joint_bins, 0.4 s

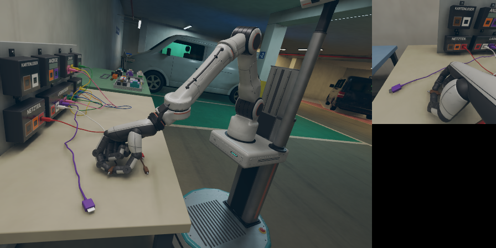R joints -18 30 104 -95 17 147, 771 201 854, 33 42 -85, 78 -62 0, 0, tips 24 52 154, 26 79 157, 9 64 89, -15 61 79, -31 59 72. Torso joints 448. Base. Camera 868 712 1210, -50 -81 -31, -86 47 18

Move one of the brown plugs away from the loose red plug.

128 130 128 119 128 137 0 127 121 132 127 135 133 128 128 127 128 128 128 128 128 128 128 128 128 128
